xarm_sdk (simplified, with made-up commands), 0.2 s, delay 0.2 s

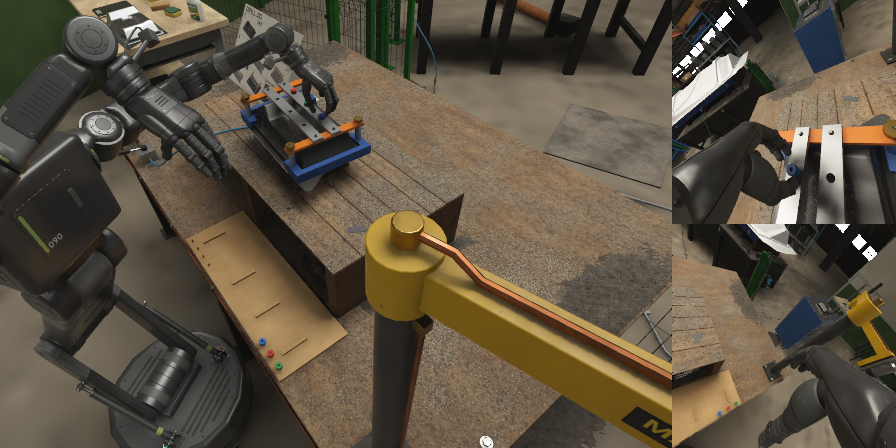R 431 71 639, 0 0 -100, 100 0 0, 96, tips 15 -12 123, 21 106 124, 4 106 125, -13 107 122, -28 104 102. L 439 613 415, 5 -3 -100, -100 6 -6, 31, tips 15 -23 124, 24 -69 125, 6 -70 125, -10 -40 66, -22 -39 59. Base. Camera 885 -399 1090, -27 63 -73, 94 33 -5
right.set_servo_cartesian([430.8, 71.1, 638.7, -179.7, 0.2, 90.0])
right.set_gripper_position(850)
right.move_thumb(14.9, -12.0, 123.1)
right.move_index(21.1, 105.6, 124.2)
right.move_middle(3.9, 106.3, 125.3)
right.move_ring(-12.6, 106.7, 121.6)
right.move_little(-28.2, 104.3, 102.2)
left.set_servo_cartesian([439.2, 612.8, 414.9, -176.8, -1.4, -93.7])
left.set_gripper_position(276)
left.move_thumb(14.7, -23.4, 124.4)
left.move_index(24.0, -69.3, 125.1)
left.move_middle(6.1, -69.9, 125.5)
left.move_ring(-9.8, -40.3, 65.8)
left.move_little(-21.7, -39.3, 59.3)
base.move(0.0, 0.0, 0.0)

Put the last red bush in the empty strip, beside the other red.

right.set_servo_cartesian([430.9, 70.8, 638.7, -179.7, 0.2, 90.0])
left.set_servo_cartesian([454.9, 559.4, 438.4, -177.1, -1.1, -93.1])
left.move_thumb(14.6, -22.8, 124.4)
left.move_index(23.9, -69.4, 125.1)
left.move_middle(6.1, -70.0, 125.4)
left.move_ring(-9.8, -40.5, 65.8)
left.move_little(-21.6, -39.3, 59.4)
base.move(0.0, -0.2, 0.0)
